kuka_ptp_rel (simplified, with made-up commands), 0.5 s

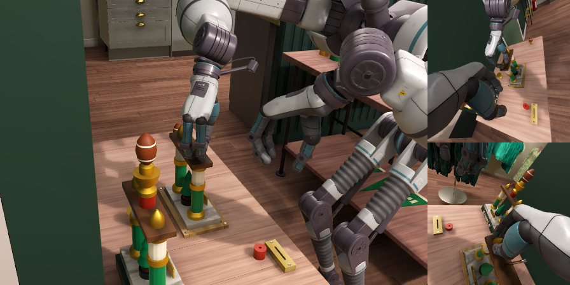R joints 133 23 -103 101 75 -50 43, 738 147 216, 0 0 -100, 72 69 0, 15, tips 21 39 153, 34 73 154, 9 75 154. L joints 87 71 -36 109 100 -79 -21, 656 361 295, 0 0 -100, -57 82 0, 39, tips 22 -28 153, 33 -87 154, 9 -88 154. Torso joints 379. Base. Camera 1096 944 698, -39 -79 -47, -91 41 6

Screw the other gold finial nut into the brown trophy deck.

R: PTP_REL {A1 -5.99, A2 -5.95, A3 7.81, A4 0.80, A5 -14.86, A6 -31.42, A7 40.42}
R: GRIP(0.3)
L: PTP_REL {A1 0.01, A2 -0.04, A3 -0.02, A4 0.10, A5 -0.08, A6 -0.01, A7 0.12}
L: GRIP(39.3)
